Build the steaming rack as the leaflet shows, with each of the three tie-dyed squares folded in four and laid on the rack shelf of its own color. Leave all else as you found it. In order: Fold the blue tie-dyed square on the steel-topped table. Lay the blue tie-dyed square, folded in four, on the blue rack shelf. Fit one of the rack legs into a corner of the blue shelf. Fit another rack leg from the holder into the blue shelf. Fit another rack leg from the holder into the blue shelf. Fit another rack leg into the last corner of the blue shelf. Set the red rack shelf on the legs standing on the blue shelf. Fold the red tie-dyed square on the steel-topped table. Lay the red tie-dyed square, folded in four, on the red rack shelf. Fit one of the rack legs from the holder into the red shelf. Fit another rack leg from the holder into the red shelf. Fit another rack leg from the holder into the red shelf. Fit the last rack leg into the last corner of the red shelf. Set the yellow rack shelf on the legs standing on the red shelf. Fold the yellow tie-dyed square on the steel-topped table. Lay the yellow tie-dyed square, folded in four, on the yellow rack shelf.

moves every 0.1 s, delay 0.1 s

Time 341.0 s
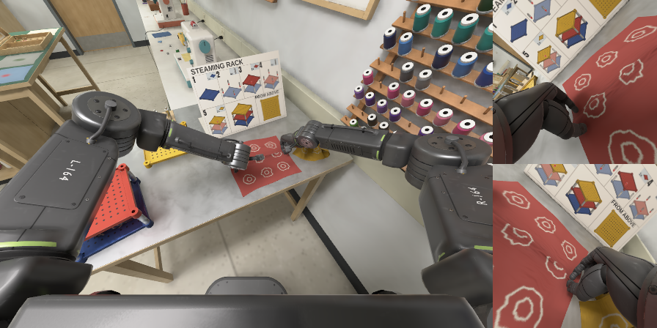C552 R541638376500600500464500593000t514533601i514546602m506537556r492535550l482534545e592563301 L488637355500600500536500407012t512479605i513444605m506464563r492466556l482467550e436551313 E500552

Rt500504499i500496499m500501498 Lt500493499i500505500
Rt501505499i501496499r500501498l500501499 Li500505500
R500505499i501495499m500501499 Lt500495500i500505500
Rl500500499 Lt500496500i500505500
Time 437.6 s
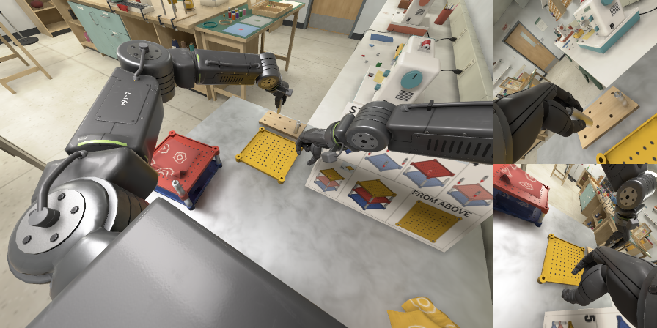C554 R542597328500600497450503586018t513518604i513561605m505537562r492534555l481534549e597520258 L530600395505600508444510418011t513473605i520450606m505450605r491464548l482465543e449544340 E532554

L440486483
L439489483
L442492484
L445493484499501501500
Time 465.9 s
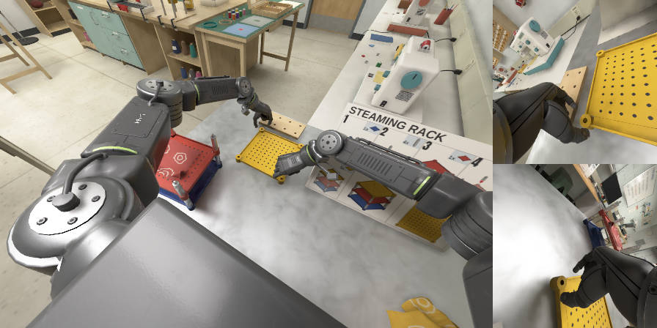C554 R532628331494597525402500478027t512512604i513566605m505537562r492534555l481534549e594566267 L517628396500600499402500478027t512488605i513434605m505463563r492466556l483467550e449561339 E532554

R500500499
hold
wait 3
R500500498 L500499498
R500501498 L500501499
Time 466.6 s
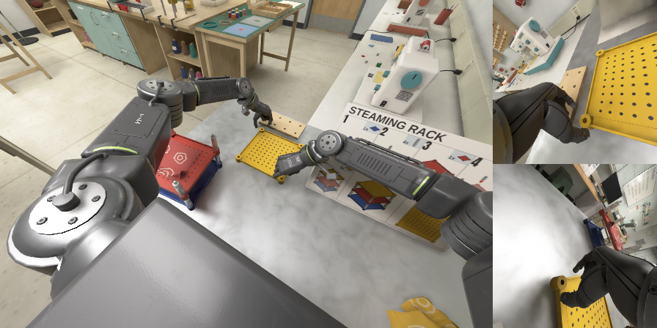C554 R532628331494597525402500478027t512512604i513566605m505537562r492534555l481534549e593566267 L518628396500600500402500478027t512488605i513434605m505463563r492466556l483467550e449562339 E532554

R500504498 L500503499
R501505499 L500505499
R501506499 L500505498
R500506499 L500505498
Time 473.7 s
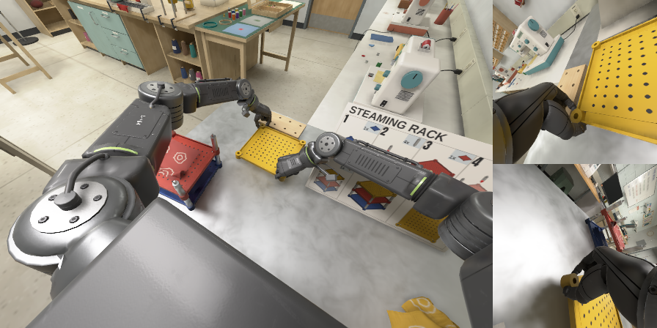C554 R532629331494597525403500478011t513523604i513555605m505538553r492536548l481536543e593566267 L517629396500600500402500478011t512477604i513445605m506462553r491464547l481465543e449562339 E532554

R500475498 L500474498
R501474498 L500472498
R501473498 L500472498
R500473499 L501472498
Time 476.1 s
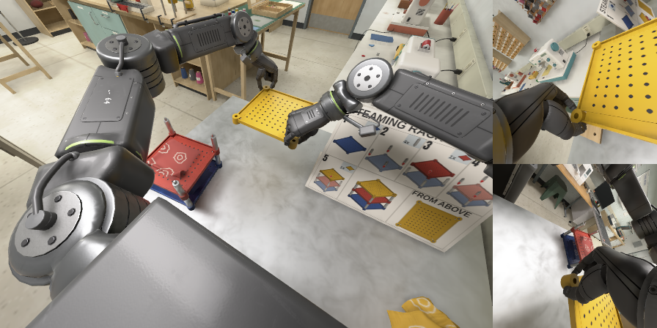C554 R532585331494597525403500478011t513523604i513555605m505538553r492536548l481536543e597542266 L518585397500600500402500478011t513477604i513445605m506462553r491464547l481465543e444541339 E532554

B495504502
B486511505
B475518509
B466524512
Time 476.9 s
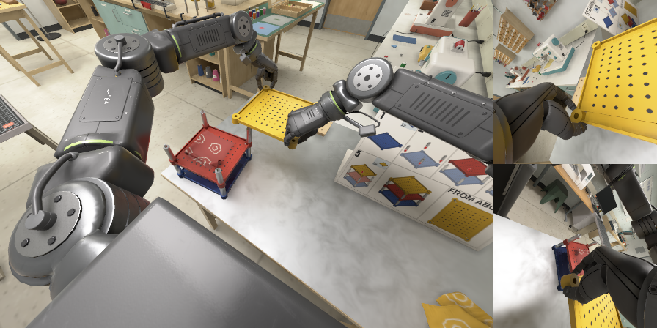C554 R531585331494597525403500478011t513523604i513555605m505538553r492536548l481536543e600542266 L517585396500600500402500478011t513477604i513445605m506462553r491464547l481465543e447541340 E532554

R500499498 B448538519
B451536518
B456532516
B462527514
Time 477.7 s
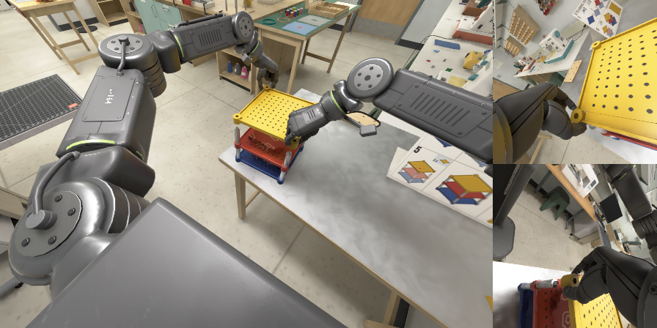C554 R533585331495597525403501478011t513523604i513555605m505538553r492536548l481536543e599542267 L519585397500600500402500478011t512477604i513445605m506462553r491464547l481465543e447541340 E532554

hold
hold
hold
hold
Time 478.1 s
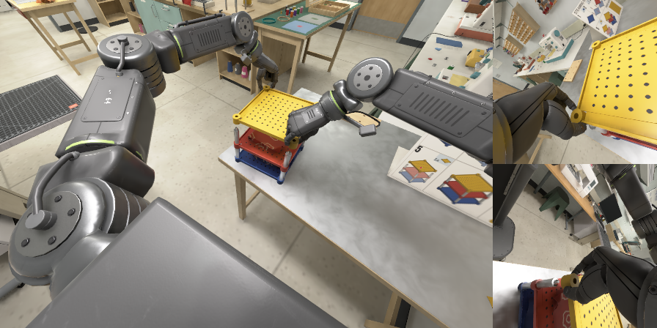C554 R532586331495597525403500478011t512523604i513555605m505538552r492536547l481536543e596542266 L518585397500600500402500478011t512477604i513445605m506462553r491464547l481465543e444541339 E532554

hold
hold
hold
hold
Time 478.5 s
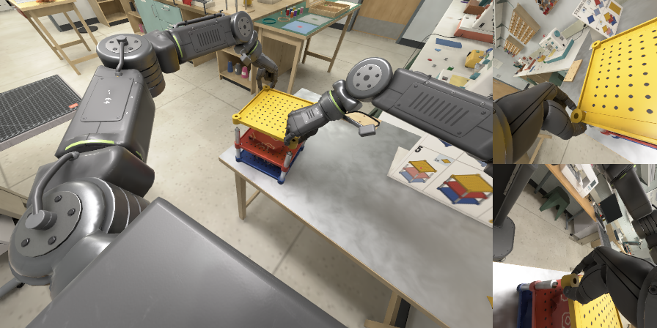C554 R532585331495597525403501478011t512523604i513555605m505538552r492536547l481536543e597542266 L518585397500600500402500478011t512477604i513445605m506462553r491464547l481465543e444541339 E532554

hold
hold
hold
hold
hold
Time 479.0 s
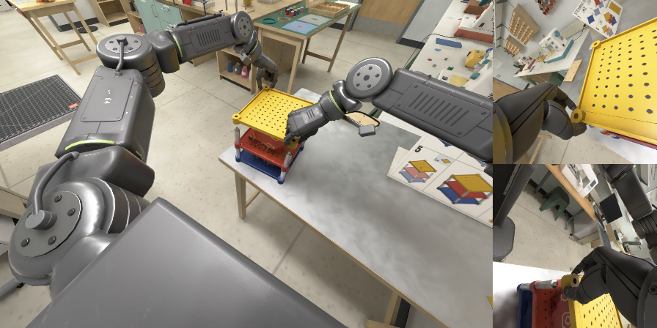C554 R532585331495597525403501478011t512523604i513555605m505538552r492536547l481536543e597542266 L518585397500600500402500478011t512477604i513445605m506462553r491464547l481465543e444541339 E532554

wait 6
R500500498 L500500498
R500501498 L500501498
R500503498 L500502498
R500504498 L500503498
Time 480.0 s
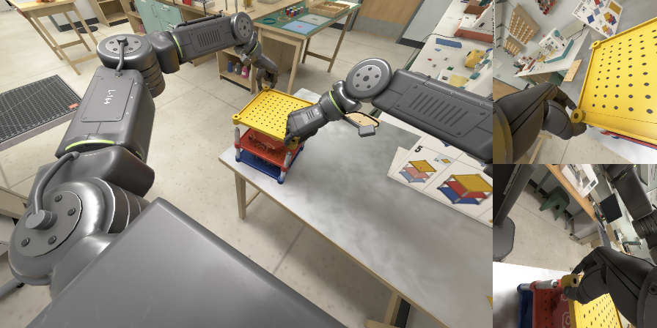C554 R532586331495597525403500478011t512523604i513555605m505538552r492536547l481536543e597542266 L518586397500600500402500478011t512477604i513445605m506462553r491464547l481465543e444541339 E532554

R500505499 L500505498
R501506499 L500506498
R501506499500500501500 L500506498500500501500
R500506498 L500505498
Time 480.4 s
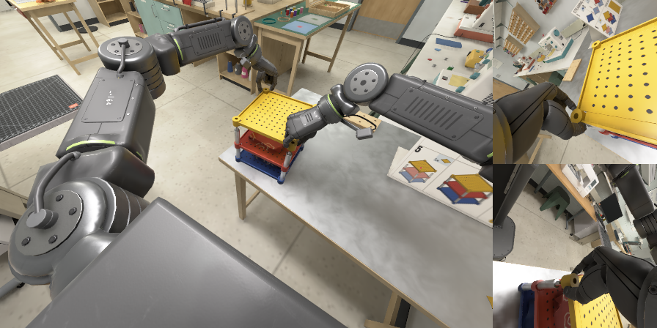C554 R532588331495597525403500478011t512523604i513555605m505538552r492536547l481536543e597543266 L518588397500600500402500478011t512477604i513445605m506462553r491464547l481465543e444542339 E532554

R500505498 L500505498
R500505498 L500504498
L500503498
R500502498
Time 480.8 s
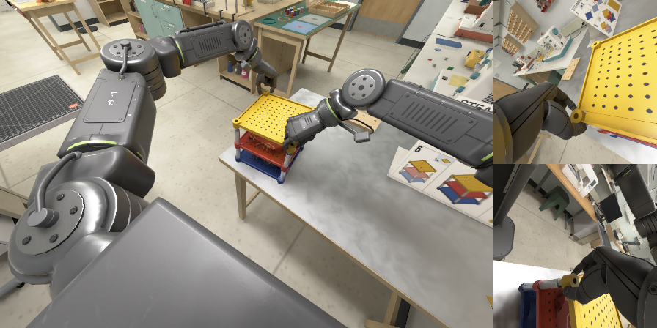C554 R532590331494597525403500478011t512523604i513555605m505538552r492536547l481536543e597545266 L517590397499600500402499478011t512477604i513445605m506462553r491464547l481465543e444543339 E532554

L500500498
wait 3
L500499498
R500501499 L500500498
L500501498
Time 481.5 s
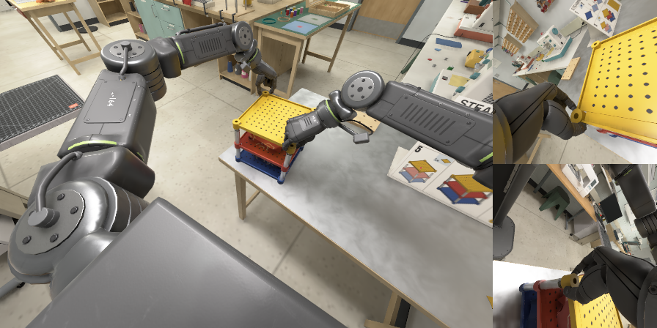C554 R532591331494597525403500478011t512523604i513555605m505538552r492536547l481536543e597546266 L517591397499600500402499478011t512477604i513445605m506462553r491464547l481465543e444543339 E532554

R500502498 L500502498
R500502498 L500502498
R501502498 L500502498
R501502499 L500501498
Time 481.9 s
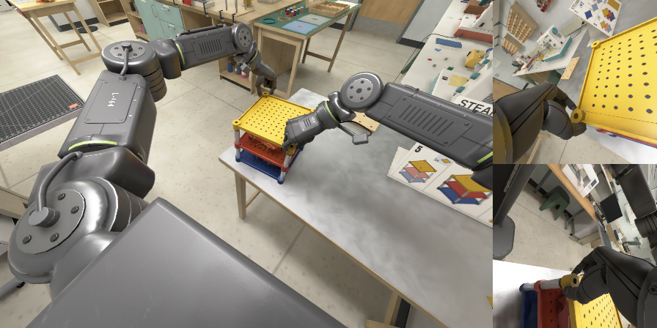C554 R532592331494597525403500478011t512523604i513555605m505538552r492536547l481536543e597546266 L517592397499600500402499478011t512477604i513445605m506462553r491464547l481465543e444544339 E532554

R500502499 L500501498
R500502498 L501502498
R500502498 L501502498
R500502498 L500502498
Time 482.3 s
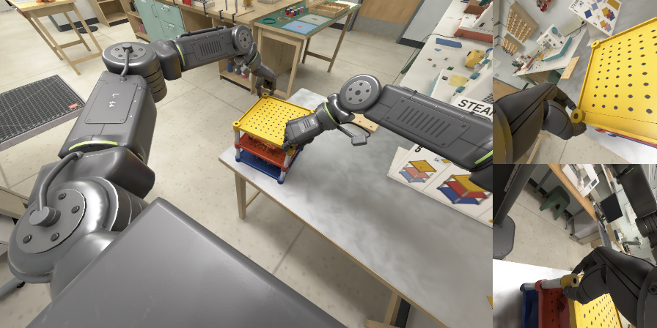C554 R532593331494597525403500478011t512523604i513555605m505538552r492536547l481536543e597547266 L517593397499600500402499478011t512477604i513445605m506462553r491464547l481465543e444544339 E532554

R500502499 L500501498
R500502499 L500502498
R500502498 L500502498
R500502498 L500502498
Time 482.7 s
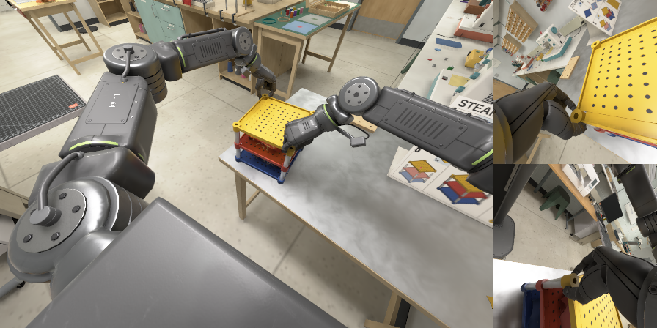C554 R532594331494597525403500478011t512523604i513555605m505538552r492536547l481536543e597547266 L517594397499600500402499478011t512477604i513445605m506462553r491464547l481465543e444545339 E532554

R500502498 L500502498
R500502499t501510498i502490497
R500502499
R500499499 L500499499
hold
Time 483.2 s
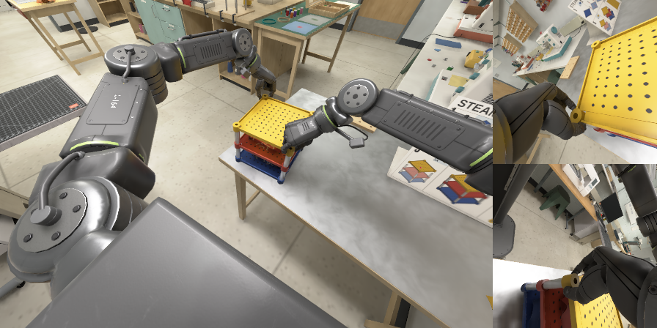C554 R531594332494597525403500478011t512523604i513555605m505538552r492536547l481536543e597548267 L517594397499600500402499478011t512477604i513445605m506462553r491464547l481465543e444545340 E532554

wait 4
Rt500508498i501492498 L500500498t501492498i501508498r500499500
R501500498t500504499i500497499 Lt500497499i500504499
Rt500499500i500501500 Lt500501500i500499500r500501500
Lt500501500i500499500r500501500
R500500499t500498500i500501500 Lt500502500i500498500
R500500499t500497500i500502500 Lt500502500i500498500
Rt500495500i500504500 Lt500505500i500496500
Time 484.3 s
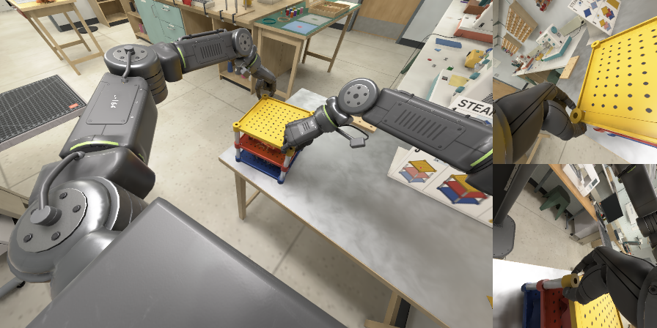C554 R532594331494597525403500478014t513521604i513557605m505538552r492536547l481536543e597548266 L517594397499600500402499478014t512479604i512443605m506462553r492465547l481465543e444545339 E532554

Rt500493500i500508500m500499504r500498502l500500501 Lt500507500i500493500m500501504r500502502l501502502
Rm500499505r500498505l501498503 Lm500500505r500501505l501502505
Rm500500505r500499504l501497504 Lm500500505
Rm500500505r500500503l501498504 Lm500500505r500500503l500500502
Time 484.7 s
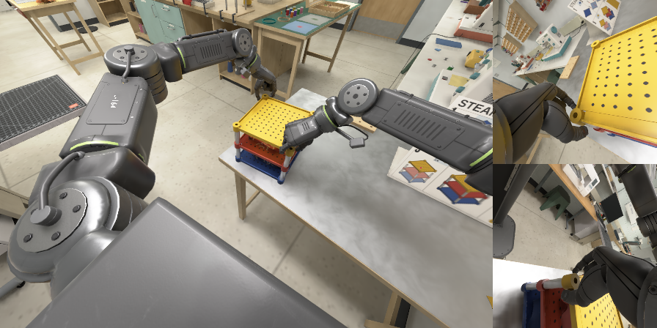C554 R532594331494597525403500478023t512515604i513564605m505537555r492534549l481535544e597548266 L517594397499600500402499478023t512485604i512436605m506463556r492466549l482467545e444545339 E532554

Rm500500505r500500502l500500503 Li500499500m500501504r500500502l500500501
Rl500500502 Lm500501504r500500502l500500501
Rr500500502
Rl500500501 Lr500500502l500500501
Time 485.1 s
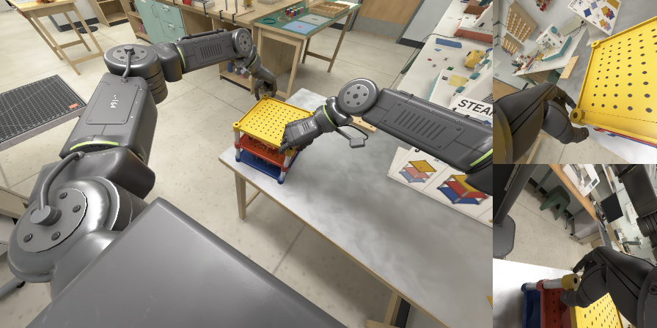C554 R532594331494597525403500478025t512513604i513565605m505537562r492534553l482533549e597548266 L517594397499600500402499478025t512486604i512435605m506463562r492466553l482467548e444545339 E532554

Rr500500502l500500501 Ll500500501
Ll500500501
Lr500500501l501500501
Rr500500501
R500495498 L501494498
R500490498 L501489498
R501485498 L500485498
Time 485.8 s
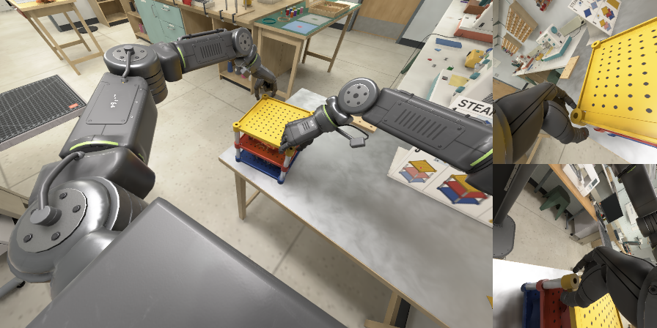C554 R531594331494597525403500478025t512513604i513565605m505537562r492534555l482533550e597548266 L517594397499600500402499478025t512486604i512435605m506463562r492466556l482467550e444545339 E532554

R501483498 L500483498
R500483498 L500482498
R500483499 L500483498
R500488499 L500487498
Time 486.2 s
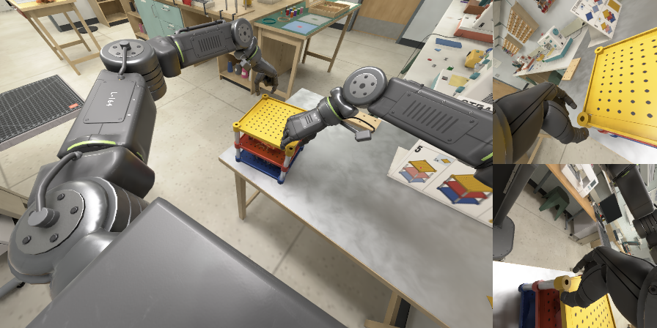C554 R532588331494597525403500478025t512513604i513565605m505537562r492534555l482533550e597546266 L517588397499600500402499478025t512486604i512435605m506463562r492466556l482467550e444543339 E532554

R500493499
hold
hold
hold
R503499497500502500500t500504500i500496500 L501499498t500496500i500504500
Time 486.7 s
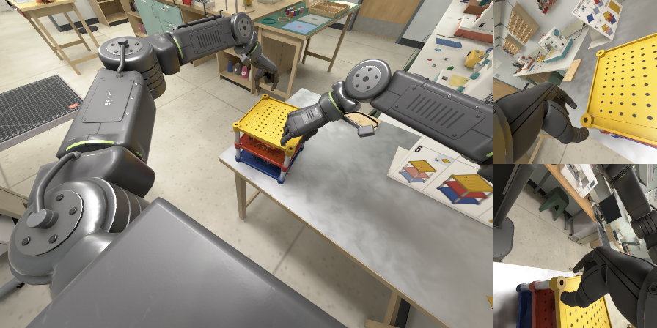C554 R531586331494597525403500478025t512513604i513565605m505537562r492534555l482533550e596544266 L517586397499600500402499478025t512486604i512435605m506463562r492466556l482467550e444542339 E532554

R506499495499506500500t500505500i500495500 L501498496500499500500i500505500
R511498493498511500500 L502497495t500496500
R515498491497516501500t500504500i500496500e515492485 L502497493500498500500t500496500i500504500
R518497490497520501500t500501500i500499500 L502496492500498500500t500499500i500501500
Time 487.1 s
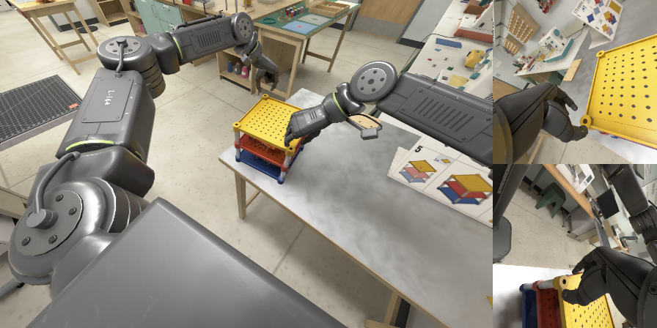C554 R534586330496597524401499486019t513518604i513561605m505537562r492534555l482533550e598544265 L518585396499600500403499477019t512482604i512439605m506463562r492466556l482467550e444542339 E532554

R519497489497522501500t500505499i500494499m500500499r500500499l500500499 L502496491500497500500t501497500i501504500m500500499r500500499
R520498489496523500500t500499500i500501500m500500501r499500500l501500500 L502496490t500499500i500501500m499500500r500501500
R520498491496523500500t500504500i500496500m500499500 L503496490500497499500t500498500i500502500r500500499
R519499492496523500500t500500501i500501501m500500501r500500501l500500501e511486483 L503496490t501493499i501506499m500500499r500500499l500500499
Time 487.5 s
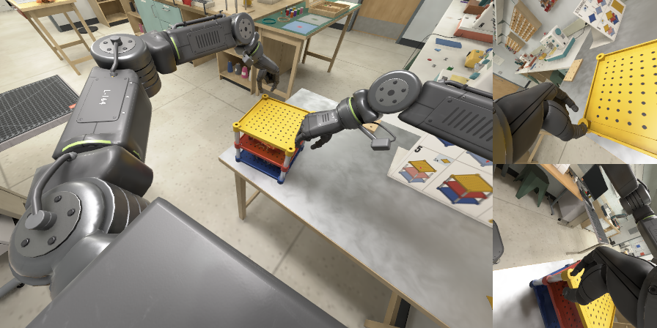C554 R540585327501598520401499512015t513520604i513558605m505537562r491534555l482533549e605540258 L518585394499600500403499474015t512480604i513442605m505464562r492467555l482467550e442541339 E532554

R518499494496523501500t500503500i500497500r501500500e509485484 L503497490500497500500t500499500i500501500m500500501r500499500l500500501
R517499495496523501500t500499500i500501500 L502498490t500495499i500505499m500500499r500500499l500500499
R517499497497523501500 L502498490500497500500t500503501i499497501m500500501r500500501l500500501
R516499499497523501500 L503498489500497499500
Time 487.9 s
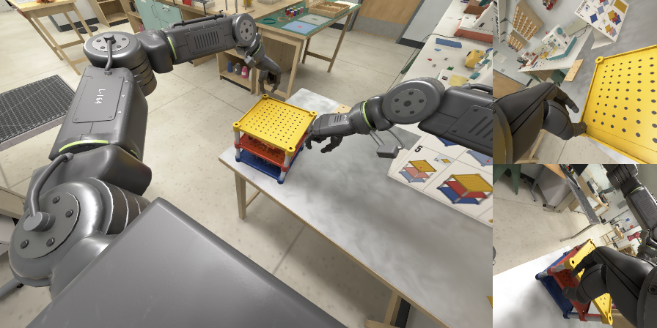C554 R547585325505599515408499539013t513522604i513557605m505537562r492534555l482533550e608534252 L519584391499600500404499471009t513476604i513445605m505464562r492466555l482467549e440540338 E532554

R516499501498523501500r499500500 L503498489500497499500
R515500502498523502500 L503499489500497500500
R515501503499523502500e499484493 L502499489500497500500e498494500
R516502503499523502500 L503500488500496500500
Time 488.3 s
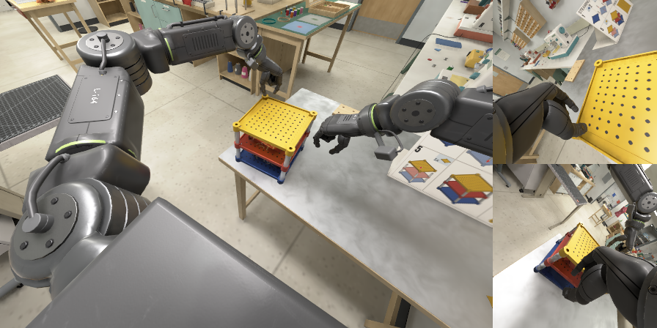C554 R552585326507599510422499562015t513520604i513558605m505537562r491534555l482533550e609530248 L520584388500600500405500468014t513479605i513442606m505464562r492466556l482467550e438539337 E532554

R515502503499523502500 L503499487500496500500
R515503504499524502500 L503499487500496500500
R514503505499524502500 L503499487500497500500
R514504505499524502500 L503499488500497500500
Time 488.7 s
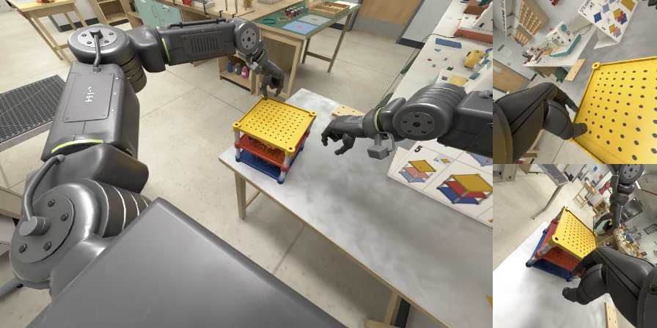C554 R558586328507600507442498582015t513520604i513558605m505537562r491534555l482533550e609525246 L521584384500600500407500463014t513479605i513442606m505464562r492466556l482467550e436537337 E532554

R514505504499523502500 L503499487500497500500
R514505504500523502500e494491503 L503499487500496500500
R513505505500523502500 L503499487500496500500
R512505505499524502500 L503499487500496500500
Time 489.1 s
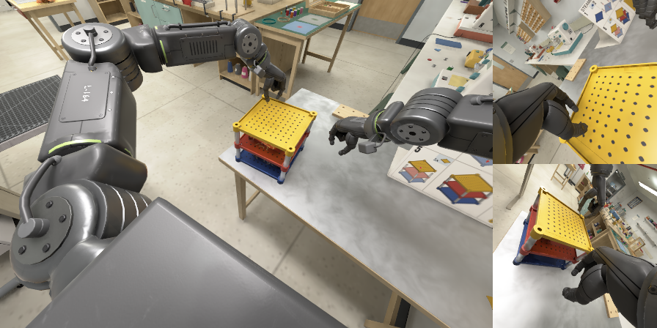C554 R562588330505600504467498594015t513520604i513558605m505537562r491534555l482533550e607521246 L522584380500600500408500460014t513479605i513442606m505464562r492466556l482467550e435536336 E532554

R512506505499524502500 L503499487500496500500
R512506505499524502500 L503499487500496500500
R511507506499524502500 L503499487500497500500
R510507506499523502500 L503499487500497500500
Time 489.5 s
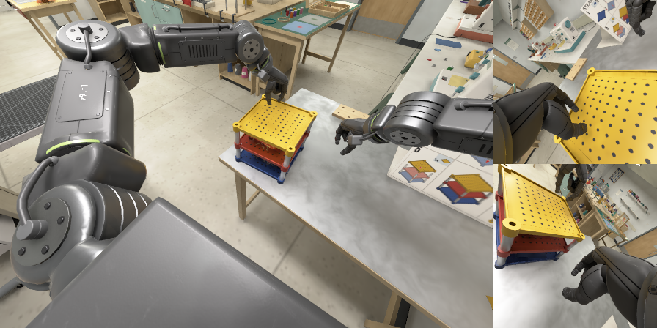C554 R566591332503600501494499600015t513520604i513558605m505537562r491534555l482533550e606520248 L523584376500600500411500455014t513479605i513442606m505464562r492466556l482467550e434535336 E532554

R509506505500523501500e491500512 L503499488500497500500
R509506505500523501500e490500513 L503499488500496500500
R508507506500524501500 L503499488
R508508507501524501500 L503499488500497500500
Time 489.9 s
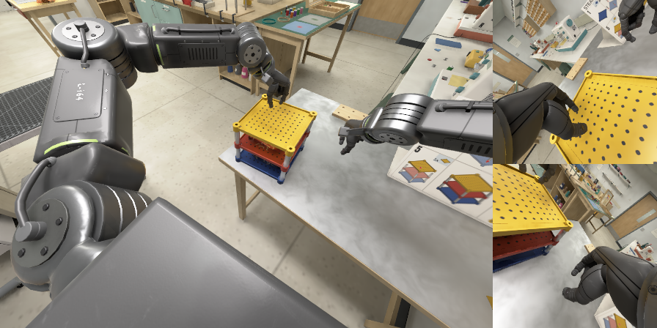C554 R570593334501600499522500598015t513520604i513558605m505537562r491534555l482533550e603521252 L524584372500600500412500452014t513479605i513442606m505464562r492466556l482467550e433534335 E532554

R507509508501524500500 L503499488500497500500
R506510508501523500500 L503499489500496500500
R506510508500523500500 L503499489
R505510508500522500500e484505518 L503499490500497500500
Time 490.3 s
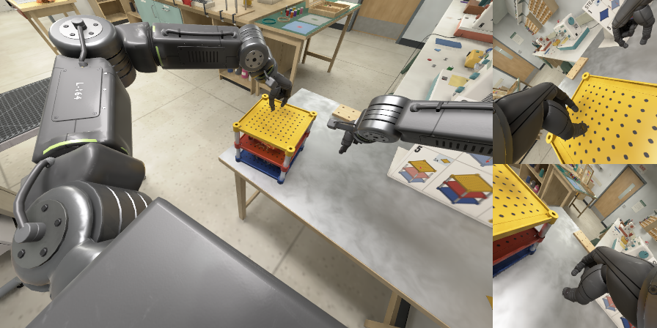C554 R572597337500600500548500588015t513520604i513558605m505537562r491534555l482533550e600522257 L525584369500600500414500448014t513479605i513442606m505464562r492466556l482467550e433533335 E532554

R504509507500520500500 L503500490500497500500
R503506506501516500500 L502500492
R502504503501511500500 L501499494
R501503501 L501499496
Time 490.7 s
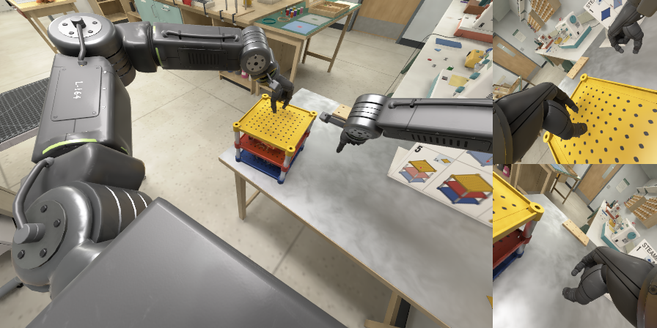C554 R573599340500600500568500574015t513520604i513558605m505537562r491534555l482533550e595524263 L526584366500600500416500446014t513479605i513442606m505464562r492466556l482467550e433533335 E532554

Le503496500
R500500499
L500499498
hold
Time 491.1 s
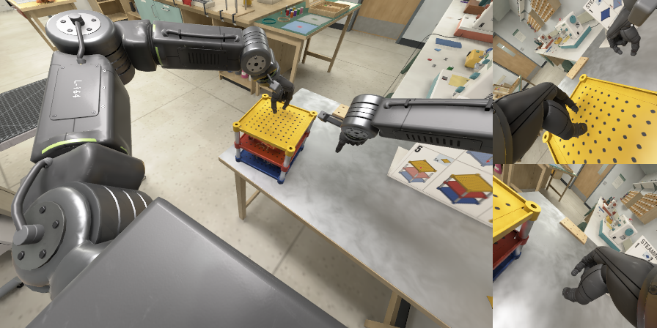C554 R573600341500600500569500572015t513520604i513558605m505537562r491534555l482533550e594525264 L526584366500600500416500446014t513479605i513442606m505464562r492466556l482467550e433532335 E532554

hold
E491499
E467498
E435496
E407494
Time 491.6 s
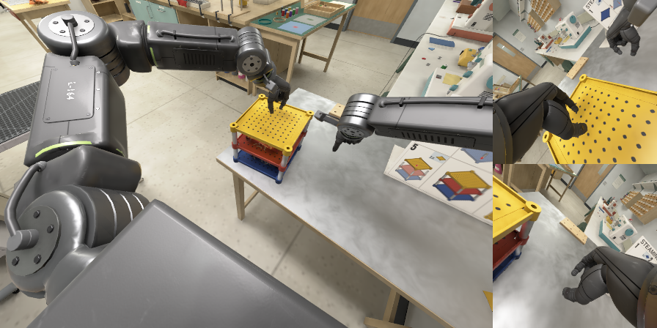C554 R569600343500600500566500575015t513520604i513558605m505537562r491534555l482533550e593525267 L521584367500600500418500442014t513479605i513442606m505464562r492466556l482467550e429532332 E530554

E396493
E407494
E436496
hold
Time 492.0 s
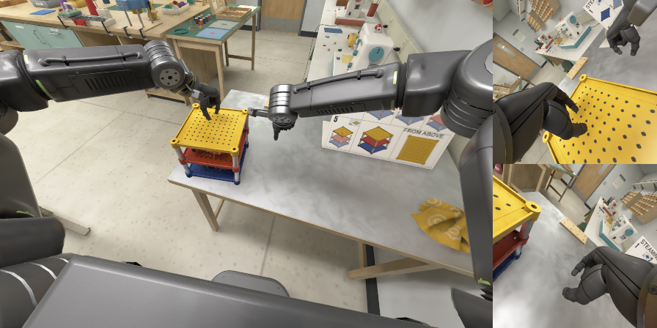C552 R515600362500600500528500596015t513520604i513558605m505537562r491534555l482533550e569525303 L461584362500600500451500413014t513479605i513442606m505464562r492466556l482467550e394532292 E504552

hold
hold
hold
hold
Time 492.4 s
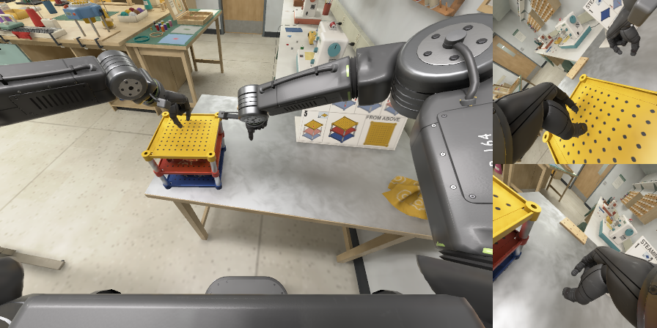C552 R505601363500600500520500598015t513520604i513558605m505537562r491534555l482533550e563525308 L451584359500600500458500409014t513479605i513442606m505464562r492466556l482467550e389532283 E500552

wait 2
B501500496
B502501489
B504502479
B506503469
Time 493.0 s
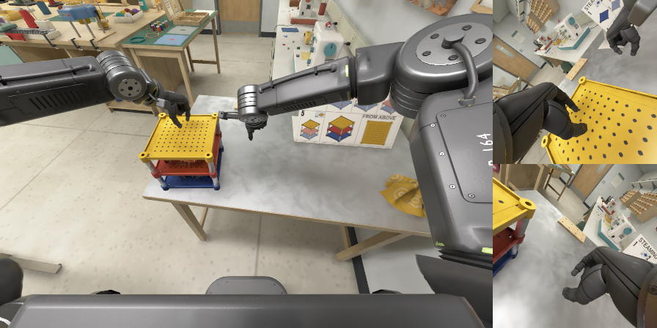C552 R505600363500600500520500598015t513520604i513558605m505537562r491534555l482533550e563525309 L451584359500600500458500409014t513479605i513442606m505464562r492466556l482467550e389532283 E500552

B509503460
B511504452
B512504444
B513505437
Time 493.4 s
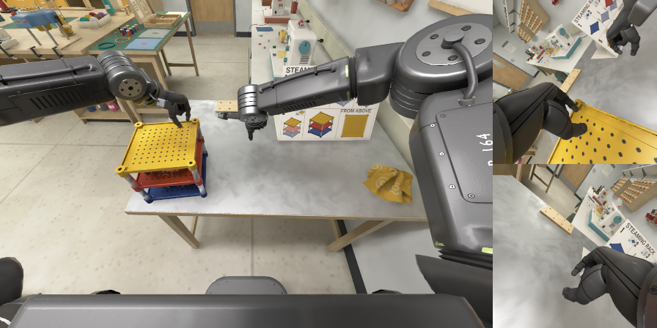C552 R505601363500600500520500598015t513520604i513558605m505537562r491534555l482533550e562526309 L451584359500600500458500409014t513479605i513442606m505464562r492466556l482467550e389532281 E500552

B514505431
B515505426
B516506422
B517506420
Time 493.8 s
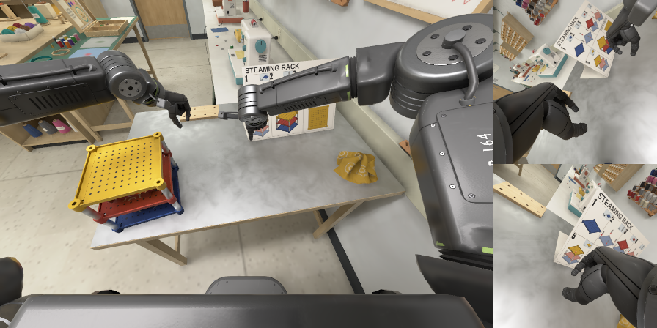C552 R505600363500600500520500598015t513520604i513558605m505537562r491534555l482533550e561525309 L452584359500600500458500409014t513479605i513442606m505464562r492466556l482467550e388532279 E500552

B517506419
B517506418
B517506419
B517506421
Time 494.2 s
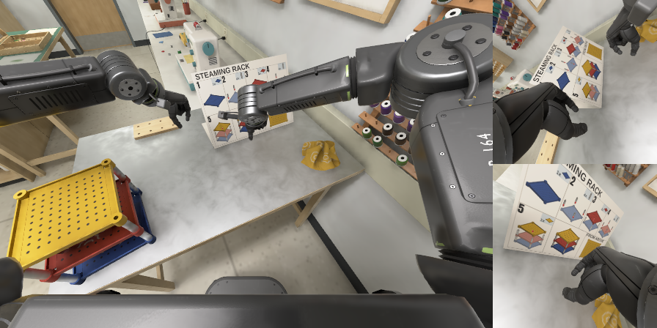C552 R505601363500600500520500598015t513520604i513558605m505537562r491534555l482533550e561525309 L451584359500600500458500409014t513479605i513442606m505464562r492466556l482467550e388532279 E500552

B516505425
B515505429
B513505435
B512505442
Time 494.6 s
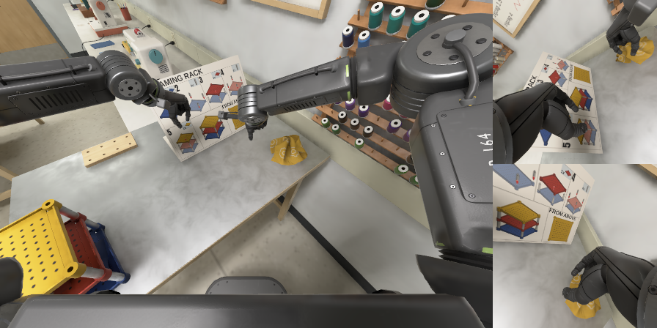C552 R505601362500600500520500598015t513520604i513558605m505537562r491534555l482533550e561525309 L451584359500600500458500409014t513479605i513442606m505464562r492466556l482467550e388532280 E500552

L501499498500499500500 B511504449
B509503457
B507503466
B505502475
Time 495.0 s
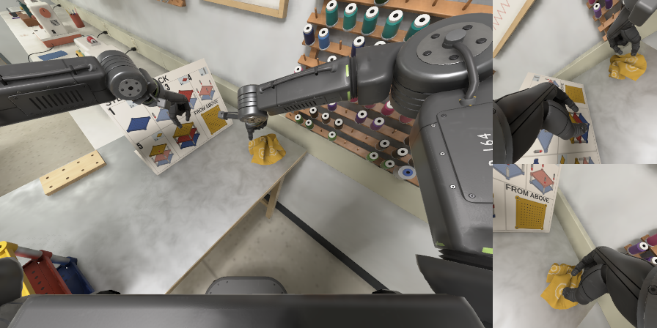C552 R505601362500600500520500598015t513520604i513558605m505537562r491534555l482533550e562525308 L452584359500600500458500409014t513479605i513442606m505464562r492466556l482467550e389532281 E500552

B503501485
B501500494
hold
hold
